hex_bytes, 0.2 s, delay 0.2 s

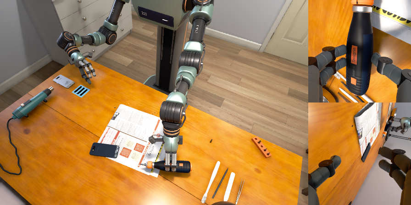R -314 681 699, 56 48 -68, 43 -87 -26, 61, tips 0 -39 145, 12 39 147, -12 39 147. L 79 732 276, 3 90 -43, 8 42 90, 35, tips 0 26 145, 12 -26 146, -12 -27 146. Camera 799, 2 78 62, 100 -2 0

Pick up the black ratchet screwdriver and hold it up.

7C685483881D7FB78A83D80080080080080080080080080096A8C171174386E6C0D5E800800800800800800800800800
